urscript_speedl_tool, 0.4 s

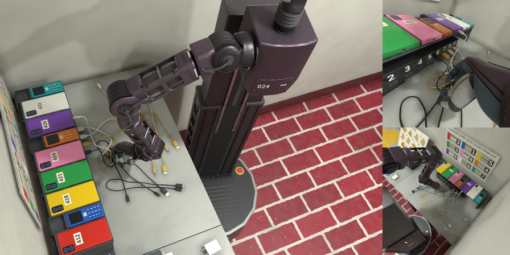R -99 1384 695, -32 91 -28, -65 0 76, 6, tips 14 26 90, 15 53 92, 5 37 62, -8 34 56, -18 33 50. Base. Camera 1450, 11 84 53, 99 -12 0

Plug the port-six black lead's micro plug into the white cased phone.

speedl(in_tool([0.000, 0.001, 0.000, 0.00, 0.00, 0.00]), a=5)
rq_move(235)
set_thumb([0.000, 0.000, 0.000])
set_index([0.000, 0.000, 0.000])
set_middle([0.000, 0.000, 0.000])
set_ring([0.000, 0.000, 0.000])
set_little([0.000, 0.000, 0.000])
set_base([-0.019, 0.005, 0.109])
